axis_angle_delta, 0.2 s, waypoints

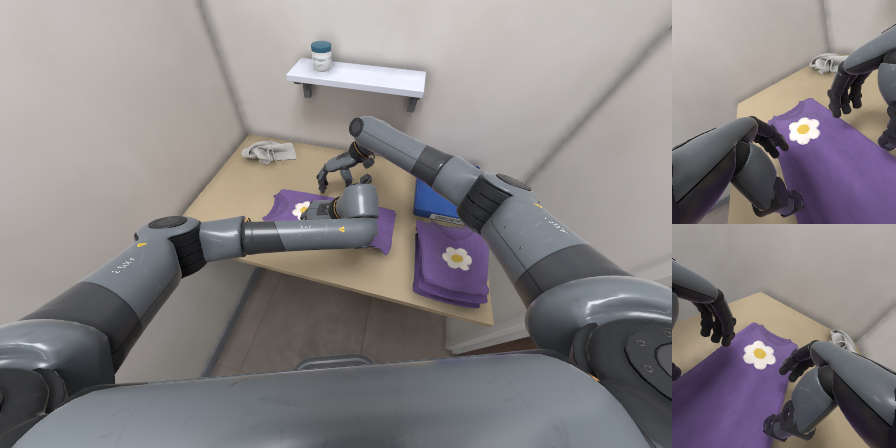R 649 -37 75, -20 7 -98, 33 95 1, 61, tips 17 8 124, 27 85 125, 6 85 125, -16 85 121. L 521 1 74, 20 -7 -98, -33 -94 0, 60, tips 17 -9 123, 27 -85 125, 6 -85 124, -16 -85 121. Base. Head -4 55. Camera 123 -5 628, 57 -4 -82, -7 -100 0

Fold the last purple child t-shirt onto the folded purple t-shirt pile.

right position: -0.3 0.0 -1.9; rotation: -0.26 -0.15 -0.95 1.8; gripper: 6.0; thumb: 0.0 0.1 0.0; index: 0.0 -0.1 0.0; middle: 0.0 -0.1 0.0; ring: 0.0 0.0 0.0
left position: 0.2 -0.1 -1.9; rotation: -0.14 -0.02 -0.99 2.1; gripper: 5.9; thumb: 0.0 0.0 0.0; index: 0.0 0.0 0.0; middle: 0.0 0.0 0.0; ring: 0.0 0.0 0.0
base: 0.0 0.0 0.0
